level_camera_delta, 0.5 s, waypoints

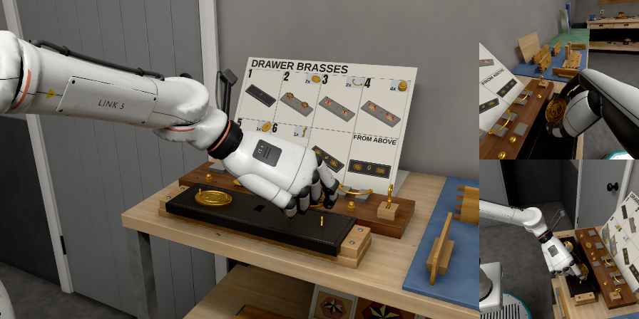R 103 382 777, 30 80 53, 87 1 -50, 47, tips 22 20 176, 21 113 178, 9 64 89, -14 61 79, -31 59 72. Base. Camera 471, -1 37 93, 100 3 0

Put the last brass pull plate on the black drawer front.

R500512485499501500485t502527496i502474496m500500500r500500500l501500500 B500500500
